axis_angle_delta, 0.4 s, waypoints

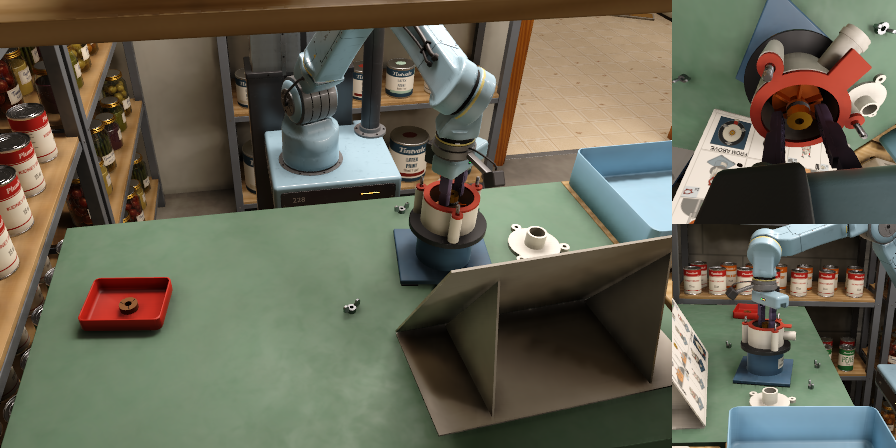R 607 159 145, 0 0 -100, -60 80 0, 31. Base. Camera 1390 -173 721, -78 14 -61, 17 98 1

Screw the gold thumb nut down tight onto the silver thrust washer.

position: 0.6 1.2 0.0; rotation: -0.01 0.00 1.00 50.7
base: 0.0 0.0 0.0
